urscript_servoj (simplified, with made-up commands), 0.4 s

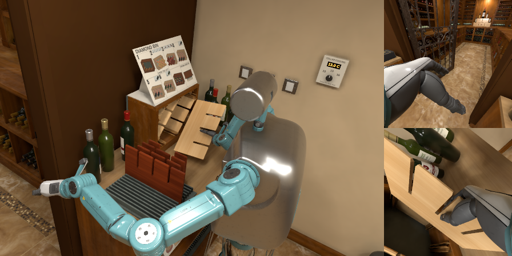R joints 73 73 -123 138 -11 -102 -99, 375 -423 165, 96 -26 0, -18 -65 -74, 4, tips 16 37 124, 21 56 126, 4 56 125. L joints 67 56 -57 81 55 -45 77, 669 360 255, 41 -52 -75, -80 -60 -3, 96, tips 16 9 124, 21 -100 126, 4 -103 126. Torso joints 358. Base. Camera -20 944 1053, 27 -81 -52, -92 -37 10
right: servoj([1.2655, 1.2768, -2.1488, 2.4030, -0.1901, -1.7875, -1.7338])
right: rq_move(245)
right: set_thumb([0.016, 0.037, 0.124])
right: set_index([0.021, 0.056, 0.126])
right: set_middle([0.004, 0.056, 0.125])
left: servoj([1.1731, 0.9698, -0.9878, 1.4108, 0.9569, -0.7832, 1.3425])
left: rq_move(1)
left: set_thumb([0.016, 0.009, 0.124])
left: set_index([0.021, -0.100, 0.126])
left: set_middle([0.004, -0.103, 0.126])
set_torso([0.358])
set_base([0.000, 0.000, 0.0000])

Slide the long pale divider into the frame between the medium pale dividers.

right: servoj([1.1661, 1.3026, -2.0986, 2.3181, -0.3764, -1.7242, -1.8041])
right: rq_move(255)
right: set_thumb([0.018, 0.057, 0.116])
right: set_index([0.020, 0.042, 0.120])
right: set_middle([0.005, 0.050, 0.122])
left: servoj([1.1709, 0.9707, -0.9880, 1.4116, 0.9559, -0.7812, 1.3437])
left: rq_move(0)
left: set_thumb([0.015, 0.010, 0.124])
left: set_index([0.021, -0.102, 0.125])
set_base([0.000, 0.000, 0.0004])
